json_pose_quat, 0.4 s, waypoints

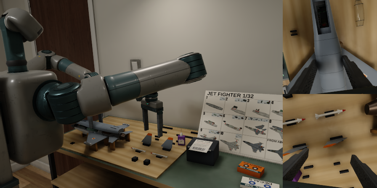R 585 -209 884, 0 1 -100, 36 93 1, 107. L 494 114 904, 0 1 -100, 100 0 0, 64. Base. Camera -350 -816 1315, 80 57 -20, 57 -82 -6
{"right": {"position": [0.585, -0.209, 0.884], "rotation": [0.001, 0.181, 0.984, 0.003], "gripper": 0.107}, "left": {"position": [0.494, 0.114, 0.904], "rotation": [0.005, -0.708, -0.706, -0.004], "gripper": 0.064}, "base": [0.000, 0.000, 0.000]}

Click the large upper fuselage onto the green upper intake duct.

{"left": {"position": [0.494, 0.111, 0.894], "rotation": [0.004, -0.708, -0.706, -0.004], "gripper": 0.058}}
